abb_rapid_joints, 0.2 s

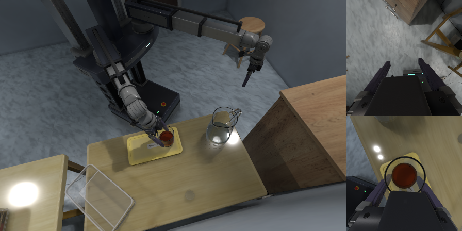R joints 29 51 51 15 -76 -48, 568 -389 68, 33 10 -94, 30 -96 0, 74. L joints 0 155 187 0 -90 0, 792 169 53, 0 0 -100, 0 -100 0, 80. Torso joints 533. Camera 803 -603 795, -31 40 -86, 85 52 -6
T_ROB_R: MoveAbsJ [28.9,50.7,50.7,14.7,-76.1,-47.9], vmax, fine, tool0;
T_ROB_R: g_MoveTo 73.9;
T_ROB_L: MoveAbsJ [-0.1,154.8,187.1,-0.1,-90.0,0.1], vmax, fine, tool0;
T_ROB_L: g_MoveTo 80.0;
Set_torso [533.4];

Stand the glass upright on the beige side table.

T_ROB_R: MoveAbsJ [25.0,59.6,59.5,14.9,-76.2,-48.5], vmax, fine, tool0;
T_ROB_R: g_MoveTo 64.1;
